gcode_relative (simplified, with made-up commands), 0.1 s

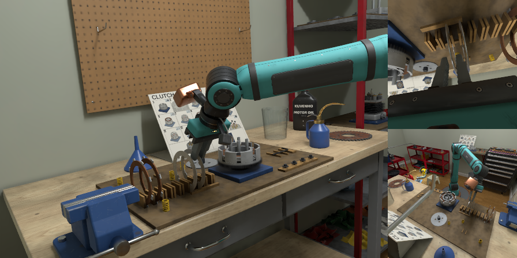R 667 392 121, 55 -5 -83, 9 100 0, 16. Camera 3 968 361, 75 -64 -19, -66 -75 -8

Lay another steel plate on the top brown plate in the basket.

G91 G1 X0.0 Y0.0 Z0.0 A0.0 B0.0 C0.0 S0.0
